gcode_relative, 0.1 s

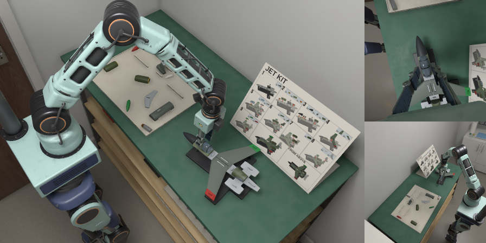R 451 -237 119, -1 8 -100, 99 15 0, 37. Base. Camera -74 -754 1203, 38 47 -80, 78 -62 0

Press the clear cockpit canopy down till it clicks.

G91 G1 X0.3 Y0.5 Z2.5 A-0.8 B0.1 C0.0 S36.8
